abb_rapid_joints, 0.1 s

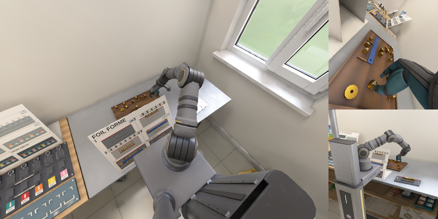R joints 49 60 28 78 16 53 -110, 506 -138 66, 0 0 -100, 39 92 0, 13, tips 13 21 104, 13 57 105, 5 37 62. Torso joints 588. Base. Head -34 58. Camera -2 119 766, 44 -30 -84, -57 -82 0
MoveAbsJ [48.6,60.2,27.7,78.1,15.8,52.9,-110.0], vmax, fine, tool0;
g_MoveTo 12.7;
Set_thumb [13.0,21.5,104.2];
Set_index [13.0,57.1,105.2];
Set_middle [5.1,36.5,62.2];
Set_torso [587.9];
Set_base [0.0,0.0,0.0];
Set_head [-34.5,57.6];

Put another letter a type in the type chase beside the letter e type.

MoveAbsJ [47.7,61.3,27.6,76.7,15.3,53.2,-110.4], vmax, fine, tool0;
g_MoveTo 12.4;
Set_thumb [13.1,21.0,104.7];
Set_index [12.8,57.3,105.2];
Set_middle [5.0,35.9,61.6];
